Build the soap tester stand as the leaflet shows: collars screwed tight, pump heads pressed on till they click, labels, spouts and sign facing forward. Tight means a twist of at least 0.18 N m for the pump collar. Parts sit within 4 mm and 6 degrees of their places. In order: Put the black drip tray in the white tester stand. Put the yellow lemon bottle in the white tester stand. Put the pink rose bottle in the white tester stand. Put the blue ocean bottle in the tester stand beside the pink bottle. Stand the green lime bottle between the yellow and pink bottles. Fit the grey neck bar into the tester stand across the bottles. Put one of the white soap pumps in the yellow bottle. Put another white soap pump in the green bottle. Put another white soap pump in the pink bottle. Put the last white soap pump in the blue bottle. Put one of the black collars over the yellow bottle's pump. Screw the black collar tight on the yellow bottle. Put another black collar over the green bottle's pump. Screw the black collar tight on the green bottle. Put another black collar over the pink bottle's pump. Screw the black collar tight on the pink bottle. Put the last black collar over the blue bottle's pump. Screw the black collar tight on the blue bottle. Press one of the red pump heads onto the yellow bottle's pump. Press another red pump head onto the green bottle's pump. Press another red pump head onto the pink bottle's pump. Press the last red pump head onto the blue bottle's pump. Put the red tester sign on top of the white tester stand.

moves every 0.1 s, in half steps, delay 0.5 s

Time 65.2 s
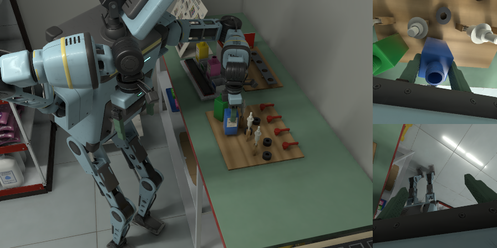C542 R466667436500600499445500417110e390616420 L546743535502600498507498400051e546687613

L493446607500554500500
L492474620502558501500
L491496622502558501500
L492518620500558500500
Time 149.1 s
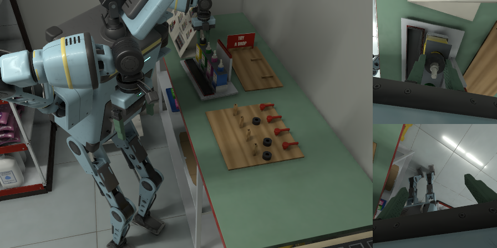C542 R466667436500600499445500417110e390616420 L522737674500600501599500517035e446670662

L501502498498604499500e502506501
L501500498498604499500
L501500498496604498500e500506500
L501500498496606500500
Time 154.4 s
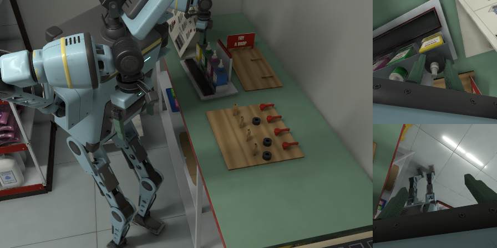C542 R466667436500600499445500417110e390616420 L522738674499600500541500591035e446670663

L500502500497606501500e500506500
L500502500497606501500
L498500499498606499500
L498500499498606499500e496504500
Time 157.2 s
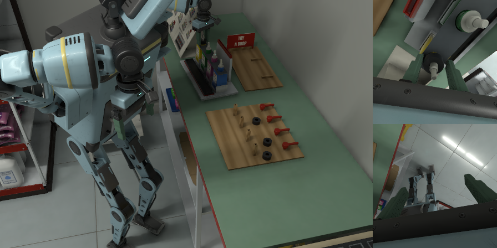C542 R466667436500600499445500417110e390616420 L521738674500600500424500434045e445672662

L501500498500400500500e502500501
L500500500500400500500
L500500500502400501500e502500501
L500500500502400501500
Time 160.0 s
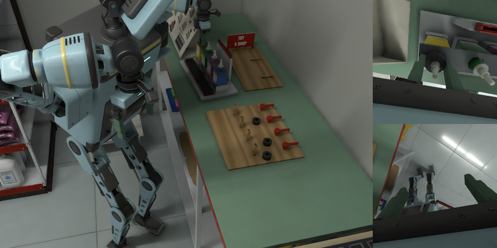C542 R466667436500600499445500417110e390616420 L521738675500600500518500402035e445672662

hold
hold
L499496502
L499482502
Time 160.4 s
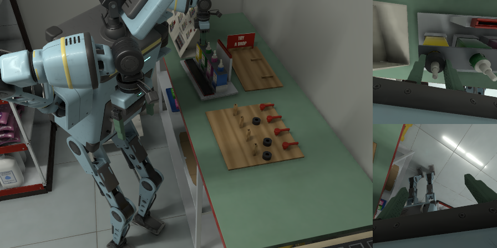C542 R466667436500600499445500417110e390616420 L521738675500600501512500401035e445671662

L500464500
L503442493e498484499
L508432482e503482499
L519452458
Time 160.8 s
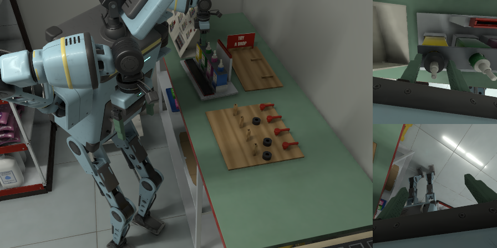C542 R466667436500600499445500417110e390616420 L521738674500600500511500401049e445671662

L532478433
L544492410497500501500
L550498395e556498512
L552500390e568502513
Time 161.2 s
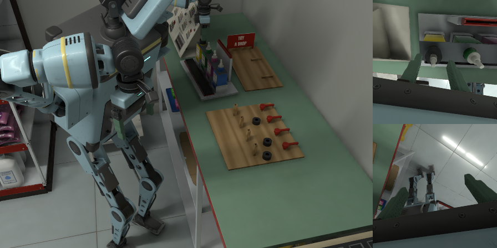C542 R466667436500600499445500417110e390616420 L522728673501600501512501401049e445669662

L553500388e578502511
L551502387e590502507
L553500388e599506502
L552500390e606510494
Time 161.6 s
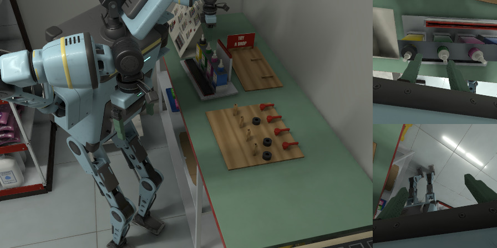C542 R466667436500600499445500417110e390616420 L529723657500600500512500401049e450665663

L553502388e611516487
L553504388
L553512388
L552530390
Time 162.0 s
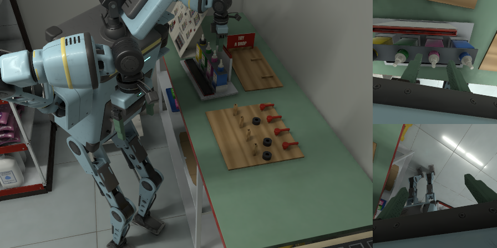C542 R466667436500600499445500417110e391616420 L540723632500600500512500401049e468666665

L550550389
L550568389501500498500
L552578390
L552584390
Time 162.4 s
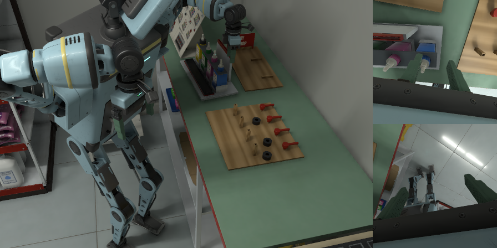C542 R466667436500600499445500417110e390616420 L552724607500600499512499401049e493668662

L552584390e582548411
L548580399e570542410
L543570412
L530552437499502497500
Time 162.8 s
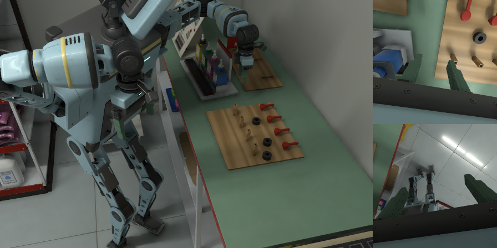C542 R466667436500600499445500417110e390616420 L563736582500600499512499401049e518675650

L520530463
L510514487
hold
L502500501
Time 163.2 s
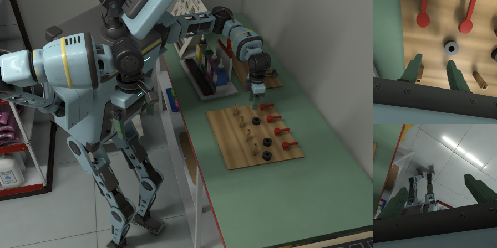C542 R466668436500600499445500417110e390616420 L573754559499600499512499401049e537685630

hold
L500502500
L501508503
L500518504501498498500
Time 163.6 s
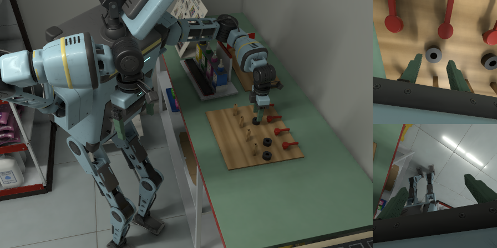C542 R466667436500600499445500417110e390616420 L577760551500600499511499401049e543690620

L501532503
L500540500
L500534500
L500522500
L502512501
hold
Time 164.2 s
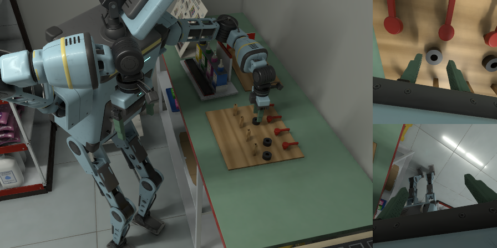C542 R466667436500600499445500417110e390616420 L577762552501600499512498401049e542691620

L500500500
hold
L500500500500500500460
L500500500500500500460
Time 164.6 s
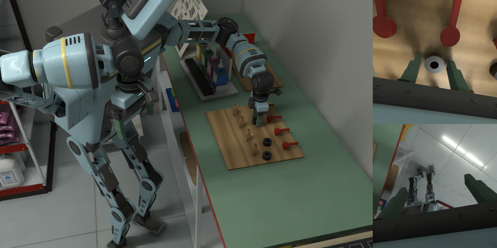C542 R466667436500600499445500417110e390616420 L577769552501600499512499401049e542694619

L500500500500500500461
hold
L499496502
L498480506500498500500
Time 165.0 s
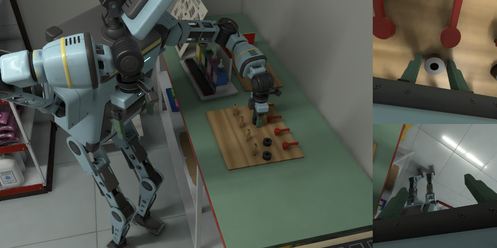C542 R466667436500600499445500417110e390616420 L577769552501600499512499401047e542694619

L493456512500490500500
L480424537500472500500
L468400567501452503500
L456388592501434503500
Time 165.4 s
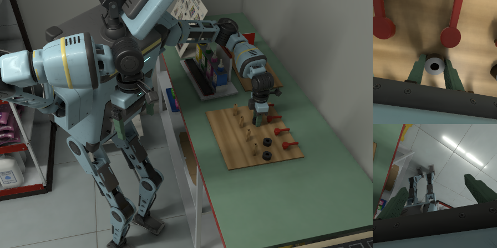C542 R466667436500600499445500417110e390616420 L577769552501600499512499401035e542694619

L444386609499422502500
L441386616499416502500
L440394618501414503500
L440422618501414503500
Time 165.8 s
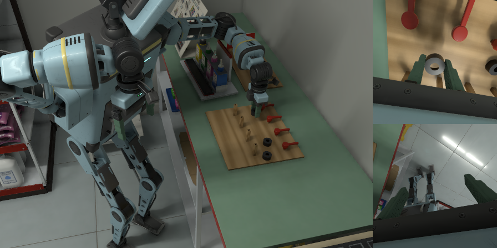C542 R466667436500600499445500417110e390616420 L574757558502600499527498404035e540690625

L440454618501414503500e379468569
L442478619501414503500e375478557
L440494618499414502500e370476544
L440500618500414500500e369474530
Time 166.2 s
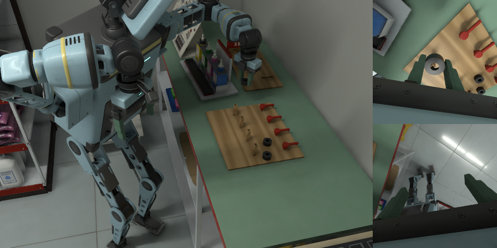C542 R466667436500600499445500417110e390616420 L563732582502600499576498435035e524677646

L440500618502414501500e374480517
L443500617502416501500e380484507
L444500615502418501500e390486498
L446500610502422501500e404488491
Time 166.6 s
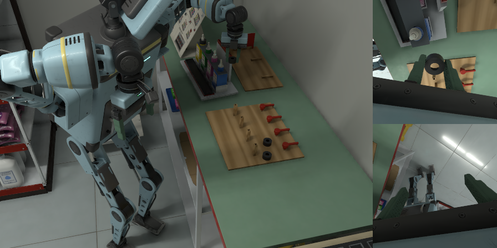C542 R466667436500600499445500417110e390616420 L550723608501600500600499495035e498669661

L451500597502430501500e423490488
L465500570500450500500e448494489
L478500543500470500500e472496495
L490502520502486501500
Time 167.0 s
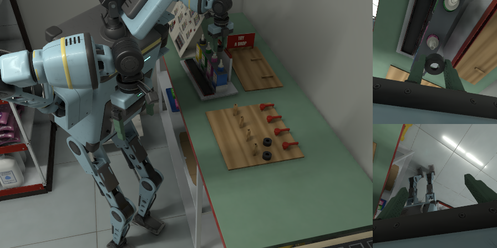C542 R466667436500600500445500417110e390616420 L537723634500600500582499557035e469665665

L498500506502496501500
hold
hold
L502506501
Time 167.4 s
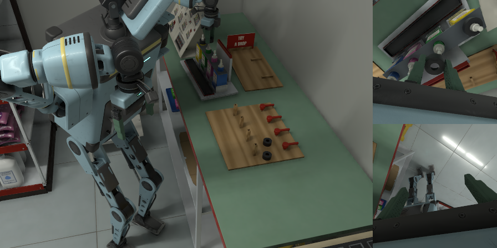C542 R466667436500600499445500417110e390616420 L528723652500600500549500587035e452663663

L502516501
L502528501
L500540500
L500544500
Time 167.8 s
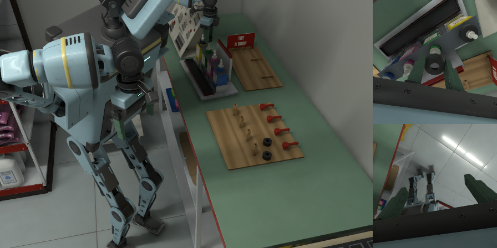C542 R466667436500600499445500417110e390616420 L528723654500600501545499589035e451662663

L500542500e503516503
L500532500
L500518500
L500510500
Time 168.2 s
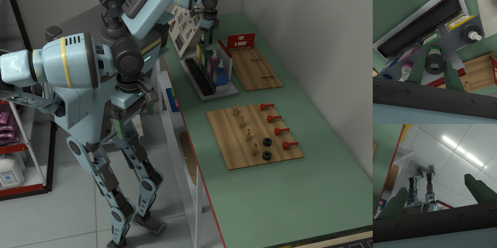C542 R466667436500600499445500417110e390616420 L528728654500600501545499589035e451663663

hold
hold
L502508501497548501500
L502508501497596501500e502506501
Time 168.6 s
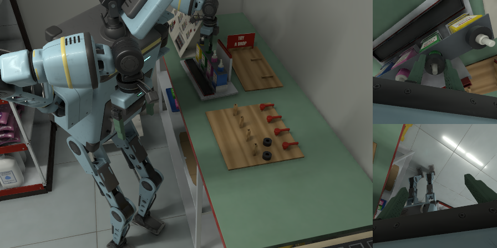C542 R466667436500600499445500417110e390616420 L528735654500600501545499589035e452666664

L503504499498614499500e500510500
L502502496500616500500
L501500498500616500500e500502500
L499500497497614501500
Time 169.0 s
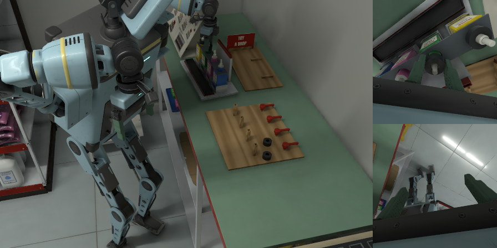C542 R466668436500600500445500417110e390616420 L528735654500600501550499587035e453666664

L498500499497614501500e498506499
L499500502497616501500
L501500503499614502500e502504501
L504500502499614502500
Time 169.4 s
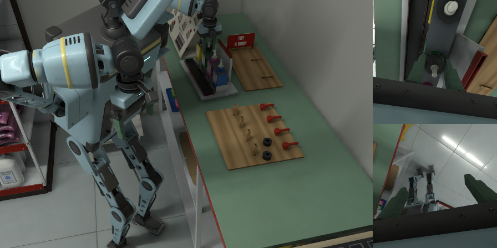C542 R466667436500600499445500417110e391616420 L528736654500600501598500519035e453666664

L504500500499614502500e506504502
L503500497500614500500
L502500496500616500500e500502500
L499502497500608500500
